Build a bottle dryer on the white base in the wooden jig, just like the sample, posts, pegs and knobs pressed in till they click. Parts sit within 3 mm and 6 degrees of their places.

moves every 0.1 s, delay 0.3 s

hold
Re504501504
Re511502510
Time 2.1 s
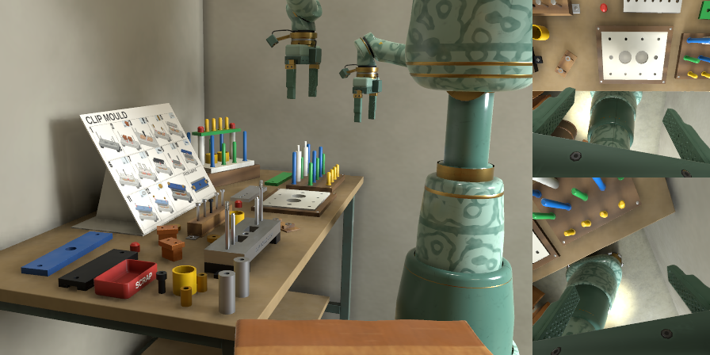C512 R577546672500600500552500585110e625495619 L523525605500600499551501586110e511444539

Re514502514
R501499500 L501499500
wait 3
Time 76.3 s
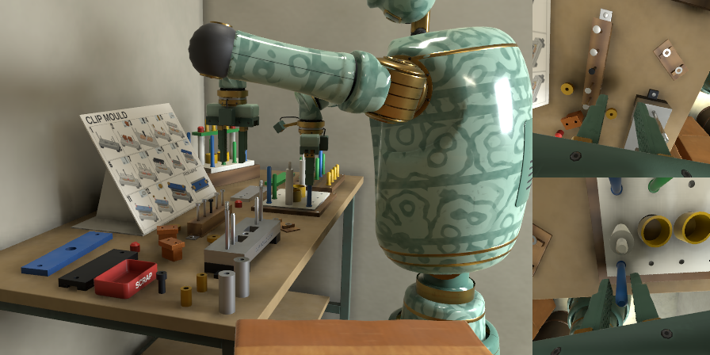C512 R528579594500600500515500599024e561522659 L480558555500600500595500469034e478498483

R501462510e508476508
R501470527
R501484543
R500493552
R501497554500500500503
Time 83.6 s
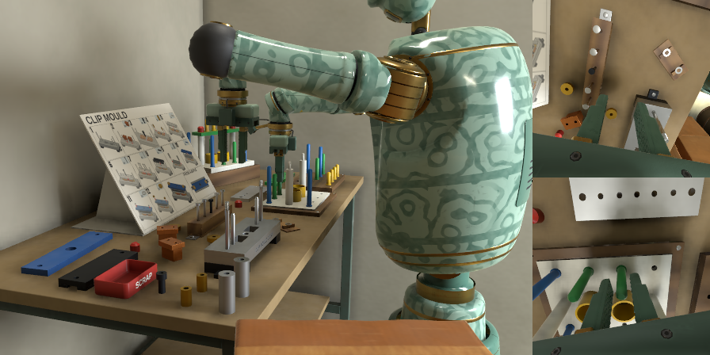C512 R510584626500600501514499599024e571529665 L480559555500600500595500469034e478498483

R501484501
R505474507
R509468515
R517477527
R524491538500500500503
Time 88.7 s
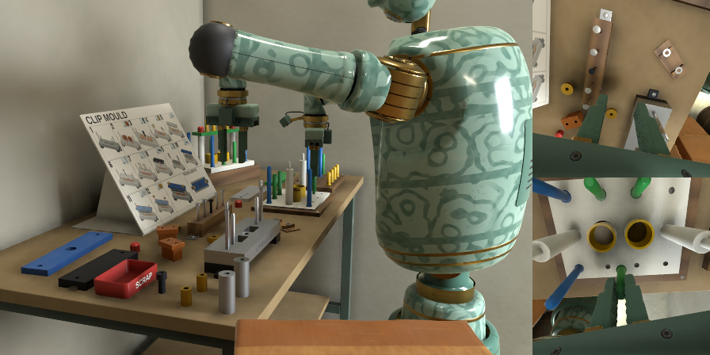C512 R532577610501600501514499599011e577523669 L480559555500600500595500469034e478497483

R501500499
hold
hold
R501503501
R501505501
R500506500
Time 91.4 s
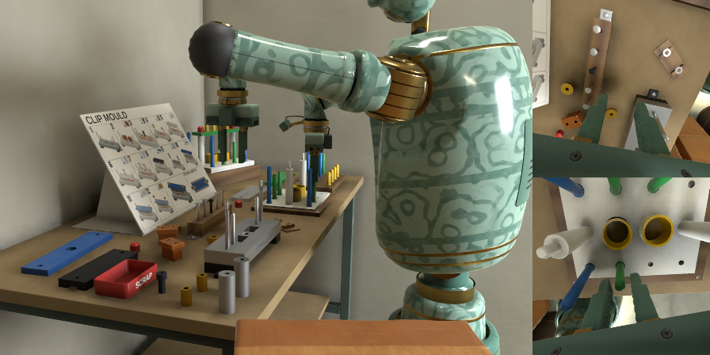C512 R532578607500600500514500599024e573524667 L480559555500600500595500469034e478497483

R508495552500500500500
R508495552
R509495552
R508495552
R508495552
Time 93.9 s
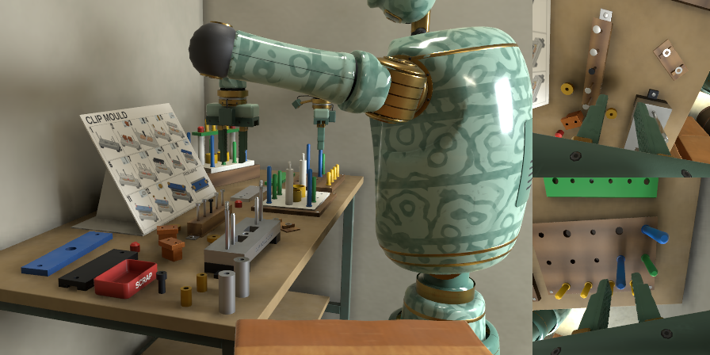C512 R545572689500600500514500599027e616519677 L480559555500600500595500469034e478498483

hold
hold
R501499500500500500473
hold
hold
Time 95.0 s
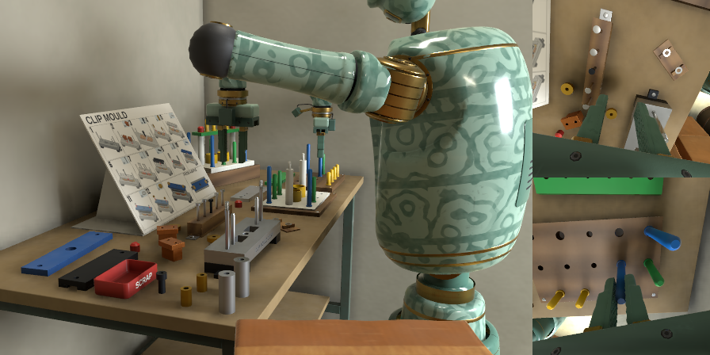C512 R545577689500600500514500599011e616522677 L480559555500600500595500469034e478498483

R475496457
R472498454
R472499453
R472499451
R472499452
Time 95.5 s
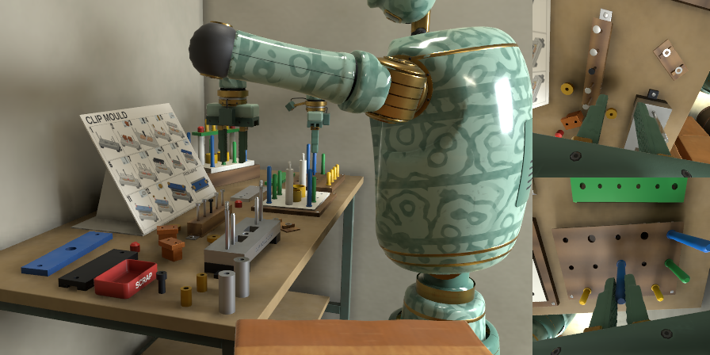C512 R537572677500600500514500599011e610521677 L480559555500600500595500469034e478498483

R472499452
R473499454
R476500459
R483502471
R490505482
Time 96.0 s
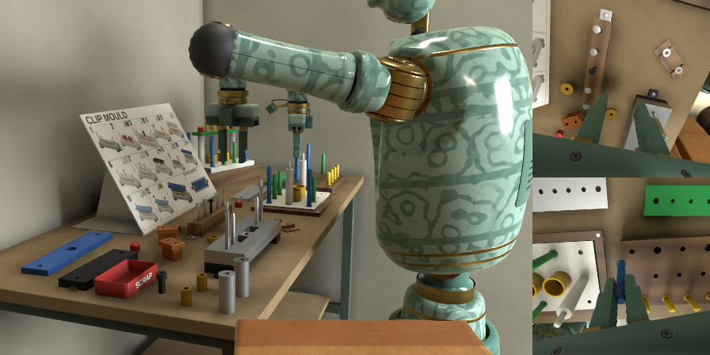C512 R522572652500600500515500599011e591521674 L480559555500600500595500469034e478498483

R496504492
hold
R501500500
hold
hold
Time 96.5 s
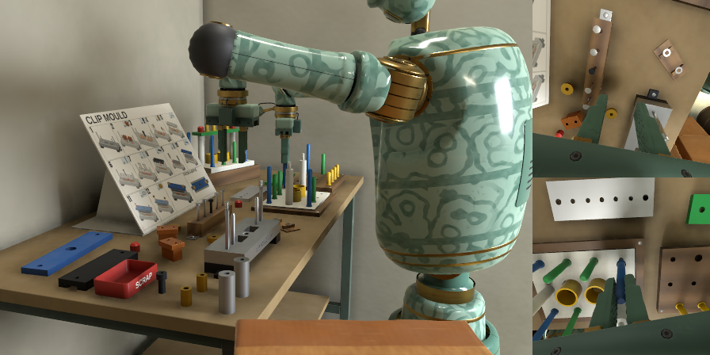C512 R514573638500600500514500599011e579522670 L480559555500600500595500469034e478498483

R500502500
R500505500
R500507500
R500507500
R500507500
R501508500
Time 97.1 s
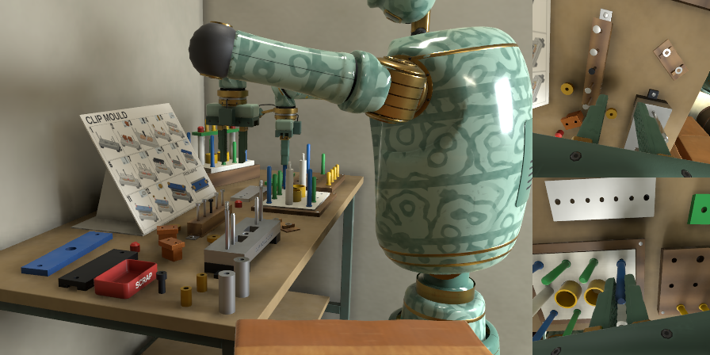C512 R514575638500600500514500599011e579522670 L480559555500600500595500469034e478498483

R501510500
R500512500
R500511500
hold
R501508500
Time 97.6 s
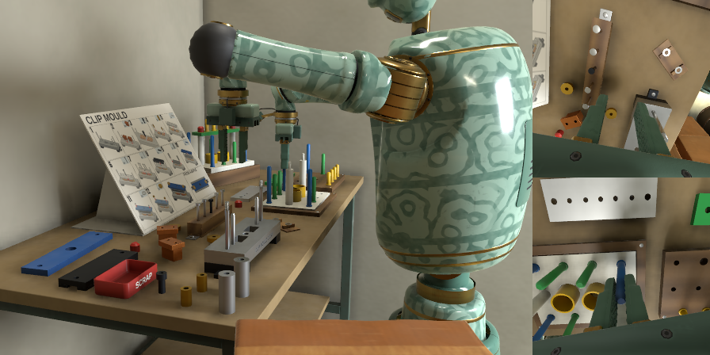C512 R514577638500600500514500599011e579524670 L480558555500600500595500469034e478498483

hold
hold
R501505500
R501503500500500500513
hold
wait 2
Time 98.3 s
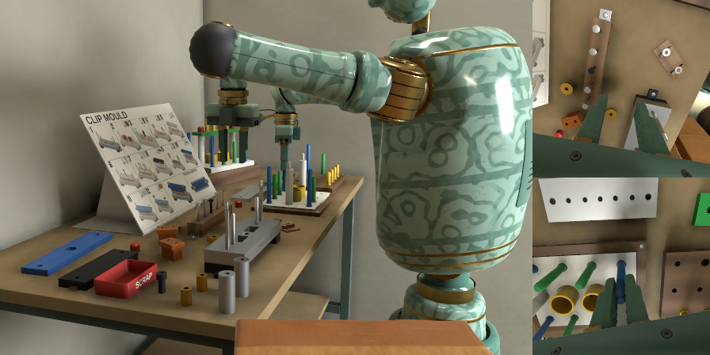C512 R514578638500600500514500599011e579525670 L480559555500600500595500469034e478498483

R500497500
R500491500e500499500
R501482500
R503471503
R506464509
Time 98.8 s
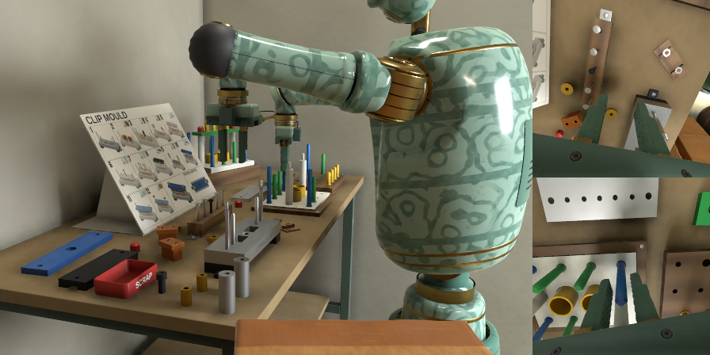C512 R514579638500600500514500599024e579525670 L480558555500600500595500469034e478498483

R513474523
R521490537
R526500545
R527504547500500500503
R526506546
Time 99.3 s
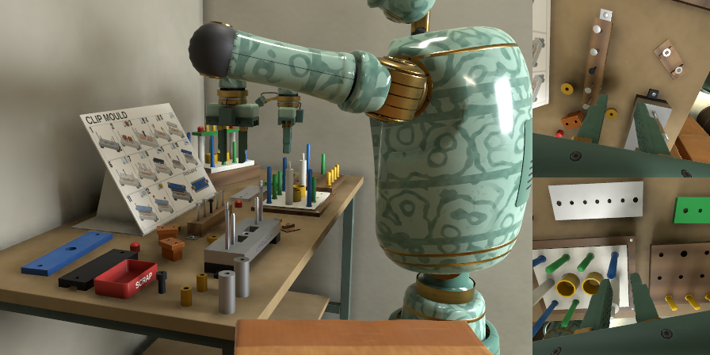C512 R516565643500600501514499599024e583518672 L480558555500600500595500469034e478498483

R526506546
R526506546
R526505546
R526505545
R525505545
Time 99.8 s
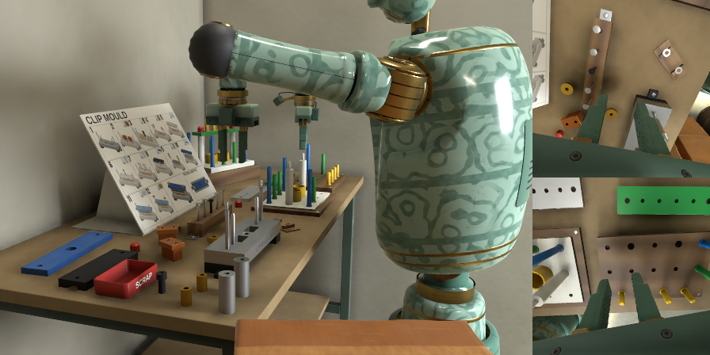C512 R529567665499600500514500599027e602519677 L480558555500600500595500469034e478498483

R524506543
R522505539
R516506527
R509507515
R504505506
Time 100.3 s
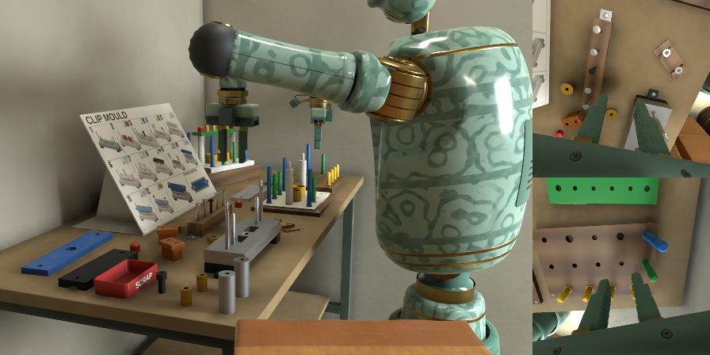C512 R542570690500600500514500599027e615520677 L480558555500600500595500469034e478498483

hold
hold
hold
R500504500
R500510500
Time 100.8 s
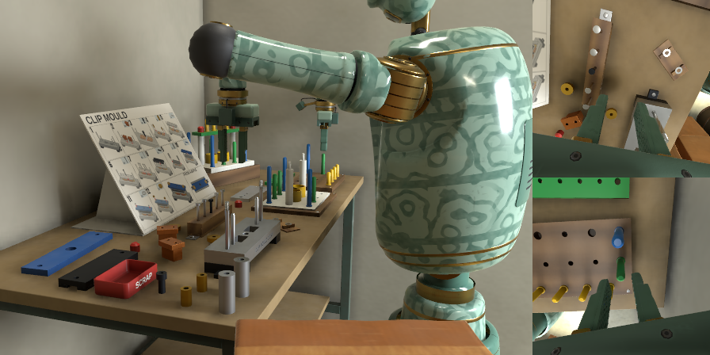C512 R548573700500600500514500599027e617520677 L480558555500600500595500469034e478498483

R500516499
R500519499
R500517500
R500512500
R500506499500500500500
hold
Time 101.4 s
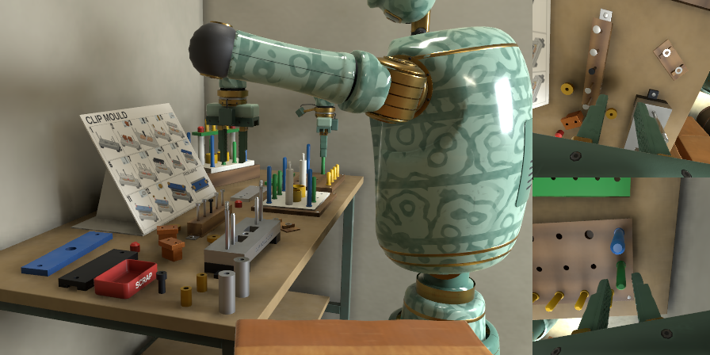C512 R548579700500600500514500599027e617522677 L480559555500600500595500469034e478498483

hold
R501499500500500500473
hold
hold
hold
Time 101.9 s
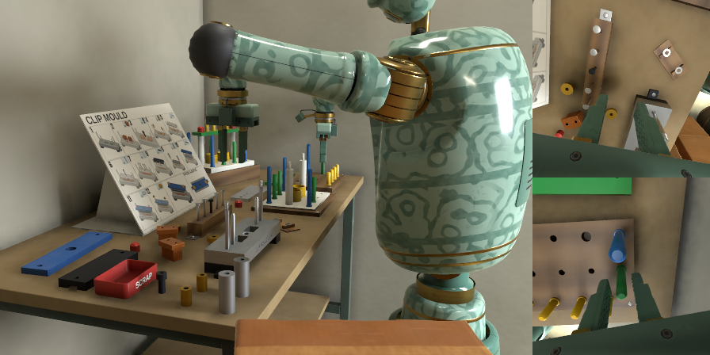C512 R548583700500600500514500599027e617523677 L480559555500600500595500469034e478498483

R500498500
R500491500
R500482498
R499470492
R498462483
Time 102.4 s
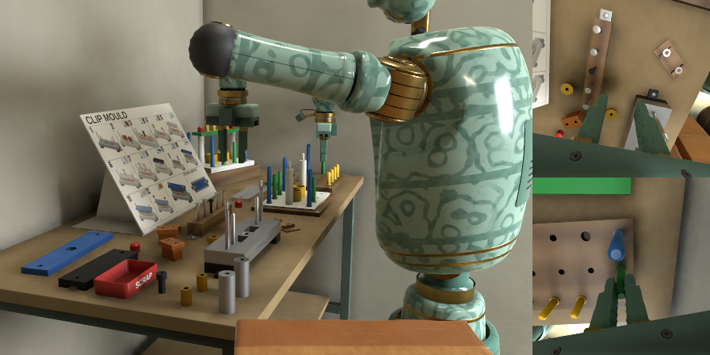C512 R548582700500600500514500599011e617523677 L480559555500600500595500469034e478498483

R496469467
R494483454
R492494446
R492500445
R492503443
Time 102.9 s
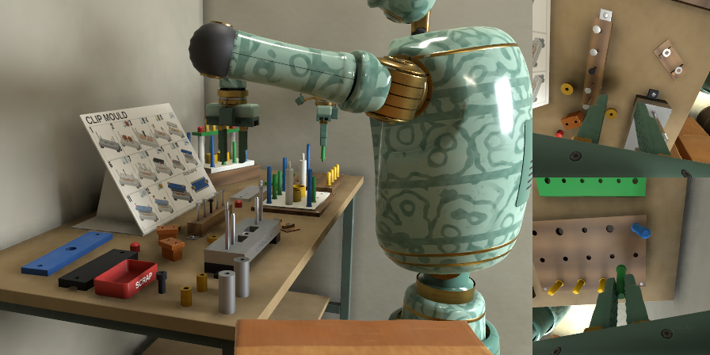C512 R547568693500600501515499599011e618519677 L480558555500600500595500469034e478498483

R492502444
R492502443
R492502444
R493502445
R493502445
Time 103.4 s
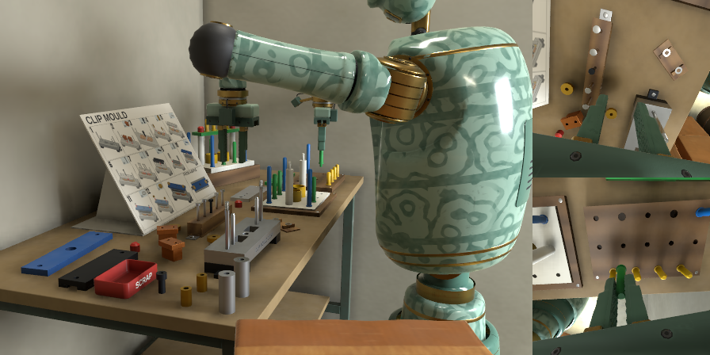C512 R542567661500600501515499599011e614519677 L480559555500600500595500469034e478498483

R492502444
R492503445
R493511451
R494520460
R497522476
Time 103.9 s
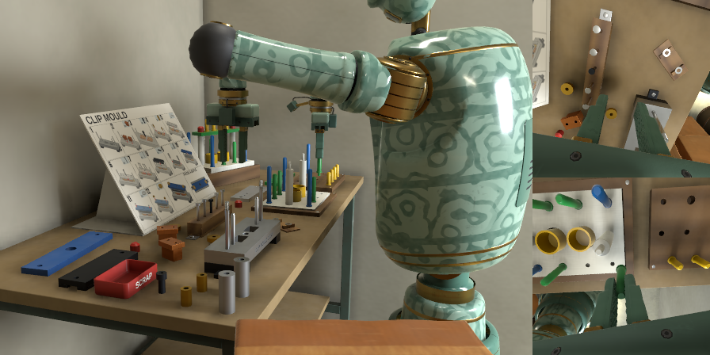C512 R538569632500600501515499599011e597519676 L480559555500600500595500469034e478498483

R500520490
R501512498
hold
hold
hold
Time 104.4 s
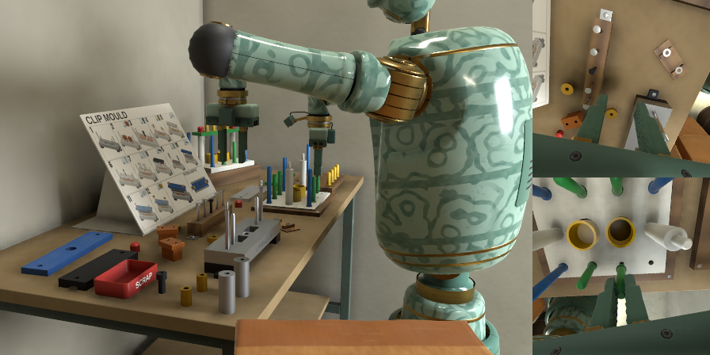C512 R536578618500600500514500599011e584524672 L480559555500600500595500469034e478498483

R500503500
R501505501
R501507500
R500507500
R500507500
R500509500
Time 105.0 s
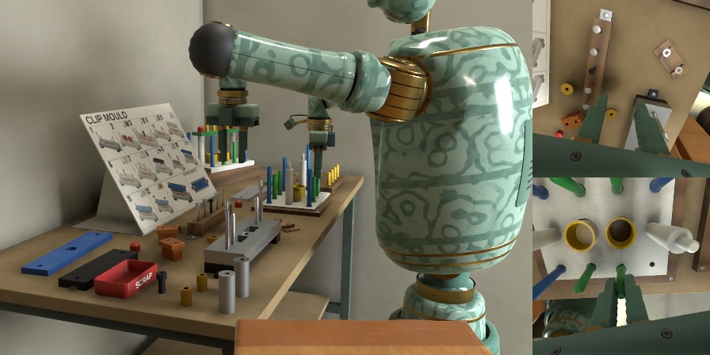C512 R536580618500600500514500599011e584526672 L480559555500600500595500469034e478498483

R500510500
R500511500
R500509500
hold
hold
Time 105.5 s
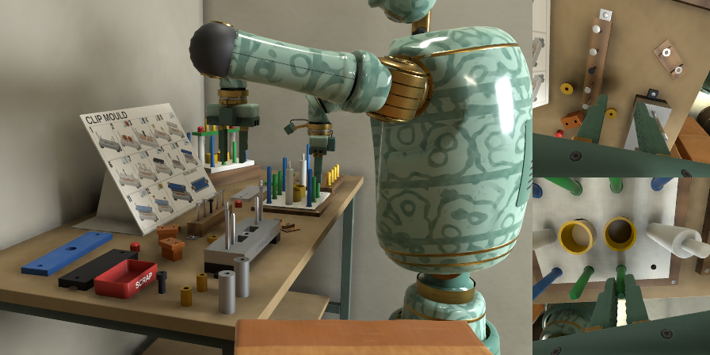C512 R536583618500600500514500599011e585528671 L480558555500600500595500469034e478498483

R500505500
R500503500500500500513
hold
R500502500
hold
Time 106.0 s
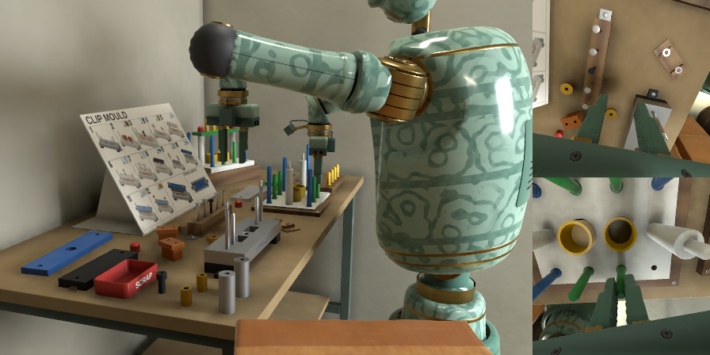C512 R536583618500600500514500599011e584528671 L480559555500600500595500469034e478498483

R501497500
R501491500
R500482501
R500472508e504485504
R500468518
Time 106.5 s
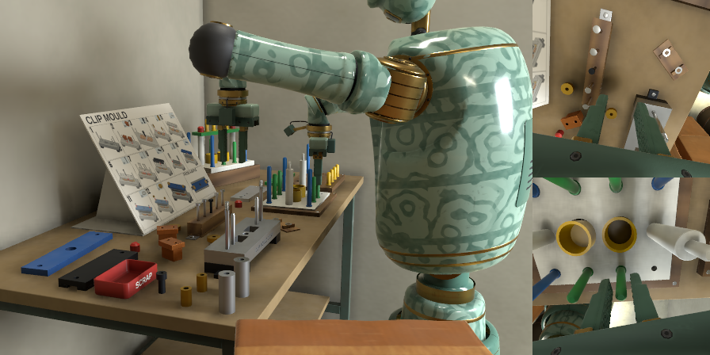C512 R536584618500600500514500599024e585528671 L480558555500600500595500469034e478498483

R501476534
R501488547500500499503
R501494553
R500495554500500500500
R500494553
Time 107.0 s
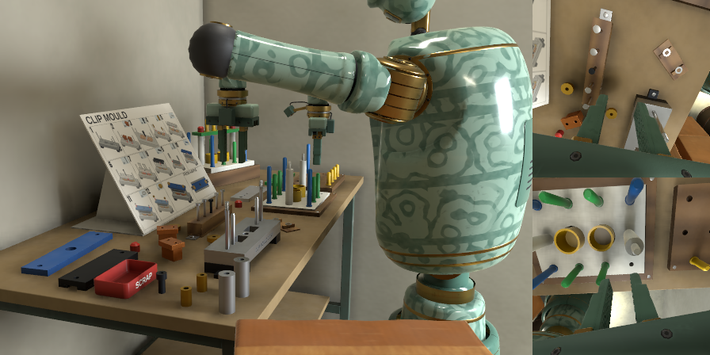C512 R536571629500600500514500599024e590521674 L480558555500600500595500469034e478498483

R500495554
R500495554
R500495554
R500495553
R501495553
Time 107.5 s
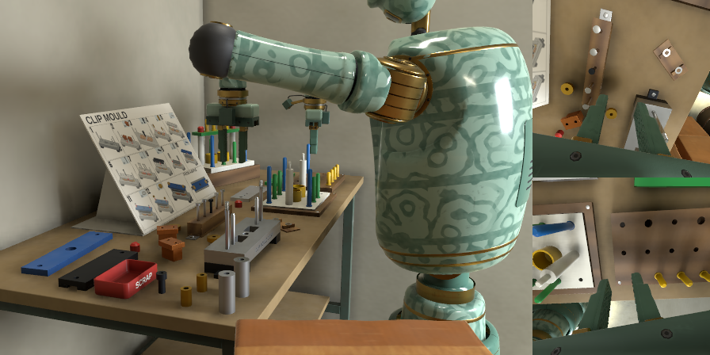C512 R536568657500600499514501599027e604520677 L480558555500600500595500469034e478498483

R500494552
R500494553
R499495551
R499496547
R500500532
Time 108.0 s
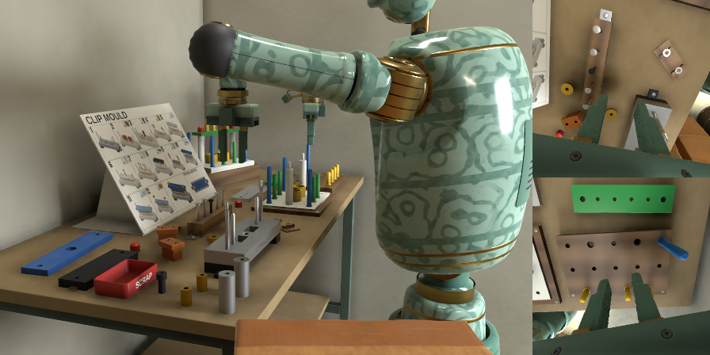C512 R536565686501600499514501599027e608519677 L480558555500600500595500469034e478498483

R500504518
R500504507
hold
hold
hold
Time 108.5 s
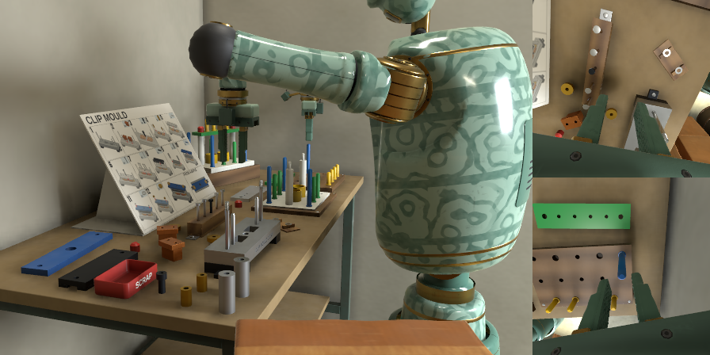C512 R536566704500600499514501599027e603519677 L480558555500600500595500469034e478498483

R500505500
R499512500
R499519499
R500523499
R501521499
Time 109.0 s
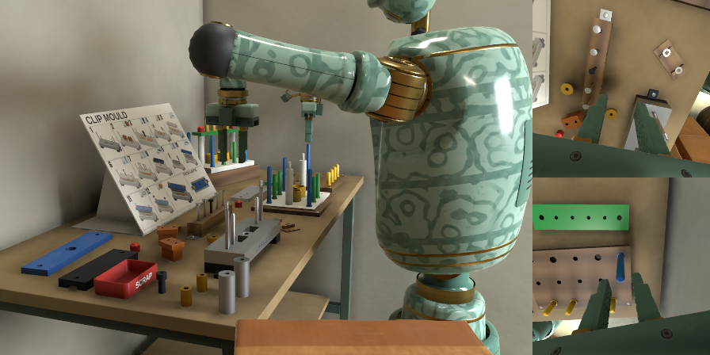C512 R536567704500600500515500599027e603520677 L480558555500600500595500469034e478498483

R500515500
R500507500
hold
hold
R501500499500500500473
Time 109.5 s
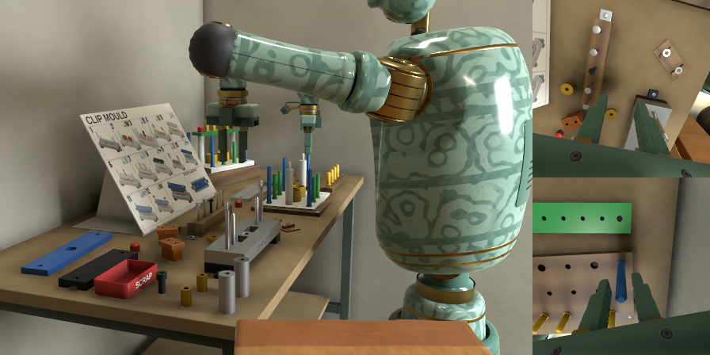C512 R536577704500600500514500599027e603524676 L480559555500600500595500469034e478498483

hold
hold
hold
R500498500
R500492500
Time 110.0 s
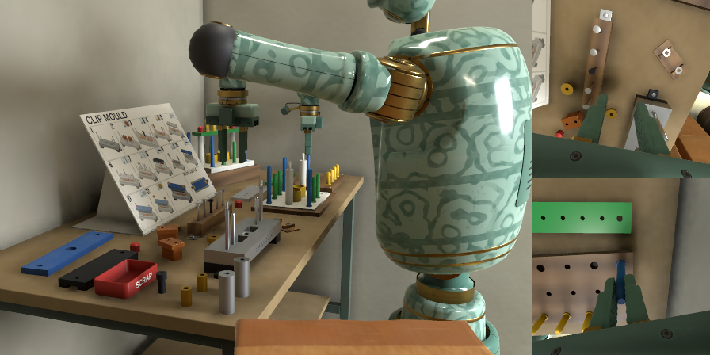C512 R536577704500600500514500599011e603524676 L480559555500600500595500469034e478498483

R500486497
R502486483
R502490468
R503495457
R503498451
R503499448
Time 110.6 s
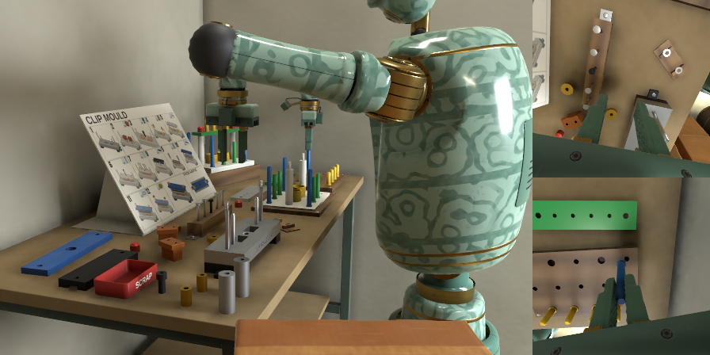C512 R536573701500600500515500599011e604523677 L480559555500600500595500469034e478498483

R503499447
R504500447
R504500448
R503499449
R503499448
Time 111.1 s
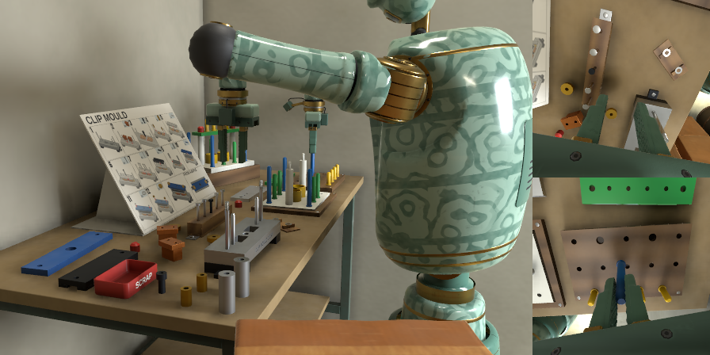C512 R537572674500600501515499599011e610522677 L480559555500600500595500469034e478498483

R503500447
R503500448
R503499450
R503500456
R502503469
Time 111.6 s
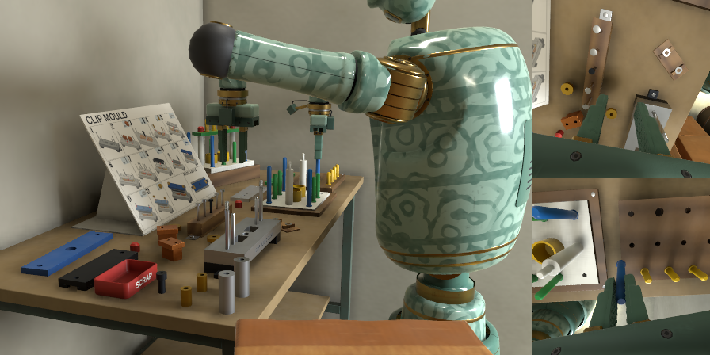C512 R539572649500600501515499599011e605521677 L480559555500600500595500469034e478498483

R501506482
R501505492
hold
hold
hold
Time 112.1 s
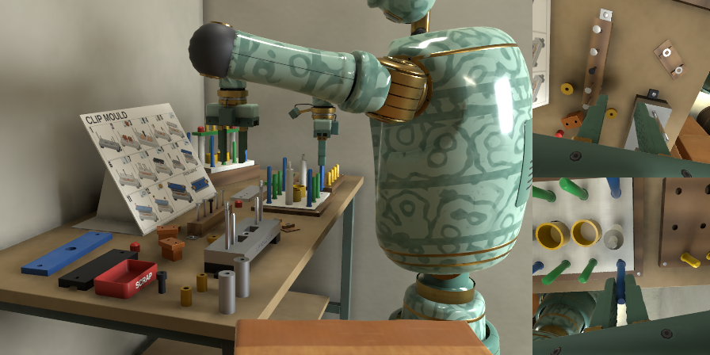C512 R540573630501600500514500599011e596522676 L480559555500600500595500469034e478498483

R500502500
R500505500
R500507500
R500507500
R500507500
R500509500
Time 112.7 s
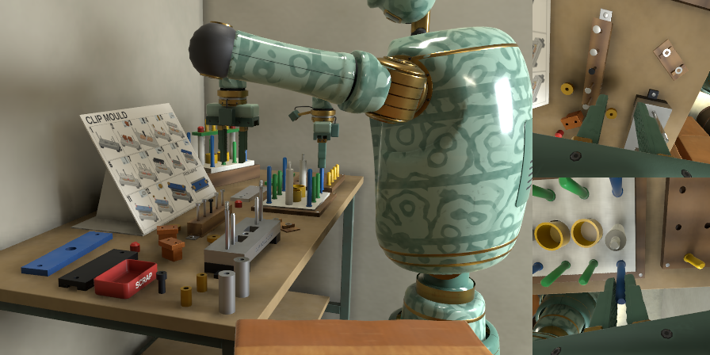C512 R540575630500600500514500599011e596523675 L480559555500600500595500469034e478498483

R500510500
R500512500
R500509500
hold
hold
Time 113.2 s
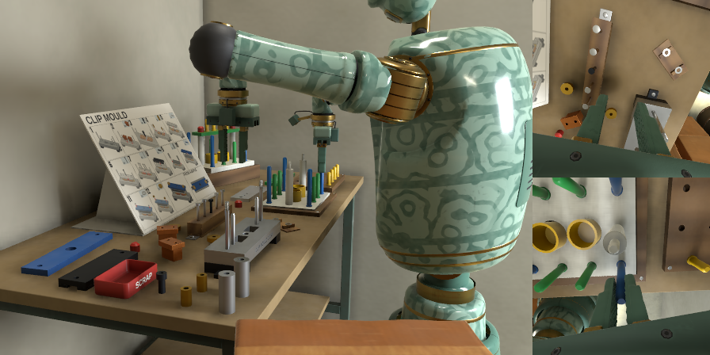C512 R540578630500600500514500599011e596525675 L480558555500600500595500469034e478498483

R500506500
R500503500500500500513
R500502500
hold
hold
R501498499
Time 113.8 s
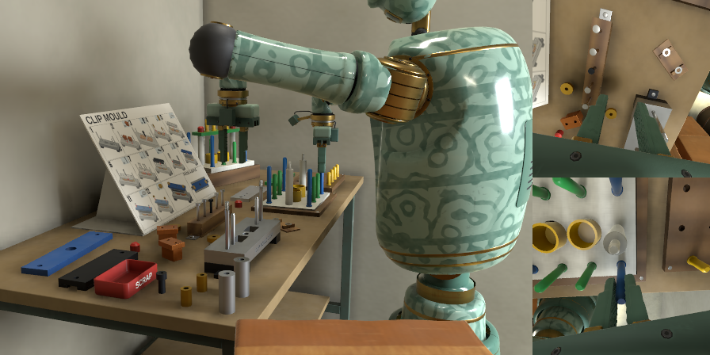C512 R539578630501600500514500599011e595525675 L480559555500600500595500469034e478498483

R501492500
R500483501
R498470503
R497464507500499500500
R495473512500494500500
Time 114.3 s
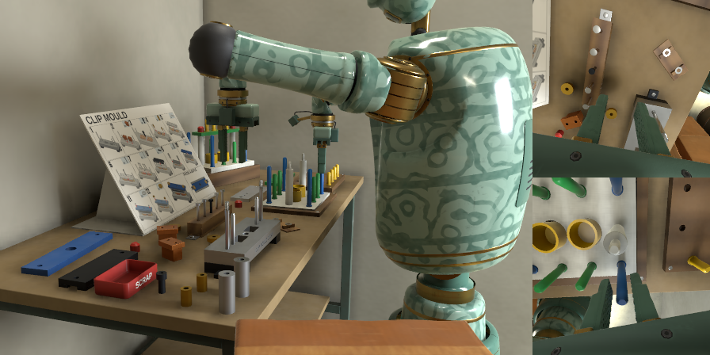C512 R540578630501600500514500599024e596524675 L480558555500600500595500469034e478498483

R494489516500487500500e503501500
R491500522500484500500
R489505527500483500534
R489506529500482500500
R488506530500482500500
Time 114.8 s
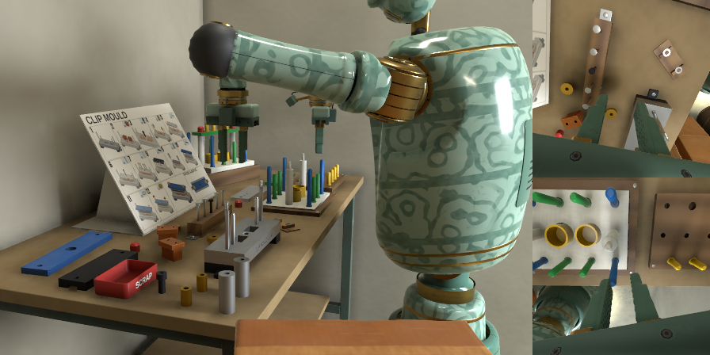C512 R537564635500600500505500600024e596518676 L480558555500600500595500469034e478498483

R488506530501482500500
R488507529501482500500
R488507529501482501500
R488506529500482501500
R488506529501482500500
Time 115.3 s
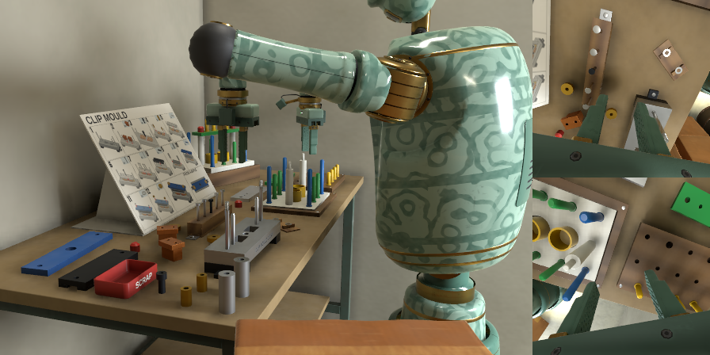C512 R531568650501600500472501596058e598522676 L480558555500600500595500469034e478497483

R488506529501482500500
R488506529501482501500
R488506530500482501500
R488506529501482501500
R488506529501482500500
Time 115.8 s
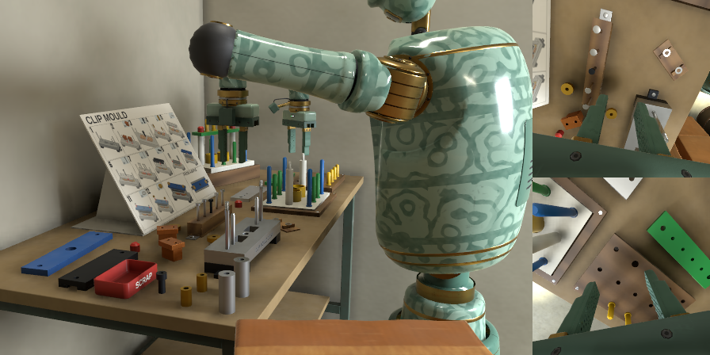C512 R525571666501600500442501581058e595527675 L480558555500600500595500469034e478497483

R487506529501482500500
R487505528501483501500
R490505522501483501500
R493507517501483501500
R493517516501488501500
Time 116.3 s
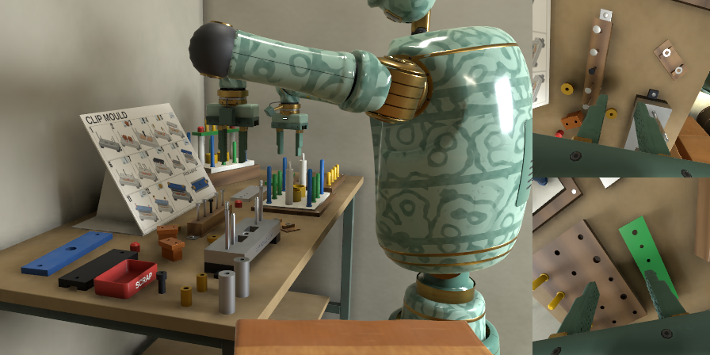C512 R518575682501600499418501557058e589531672 L480558555500600500595500469034e478497483

R493527516
R495527510501499500500
R498520504
R499510500
hold
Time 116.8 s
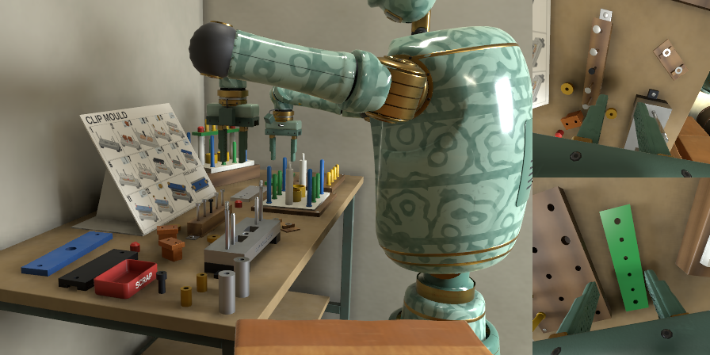C512 R514583692500600499407501536058e582535669 L480559555500600500595500469034e478497483

hold
hold
R500504500
R499509500
R498515499
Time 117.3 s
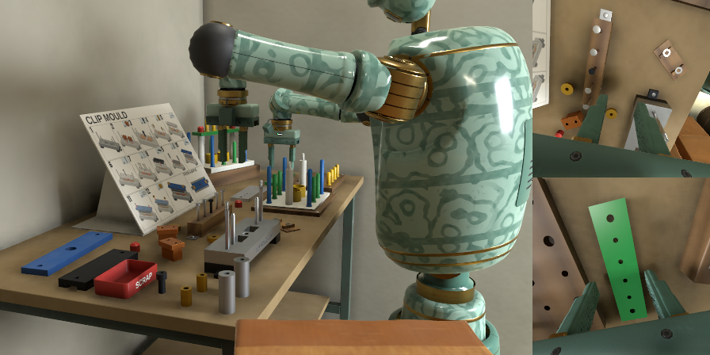C512 R513588693500600500407500536058e581537667 L480558555500600500595500469034e478497483

R497517499
R499515500
R500511500
R500506499500501501500
hold
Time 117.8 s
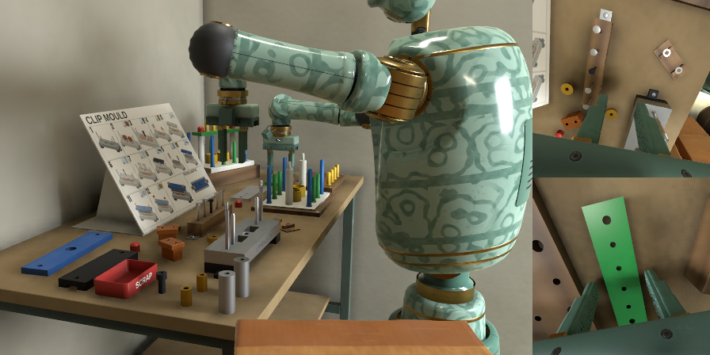C512 R512594693501600500407500536058e579539666 L480559555500600500595500469034e478497483

hold
R501499500500500500460
R501499500500500500460
R500499500500500500460
R500499500500500500490
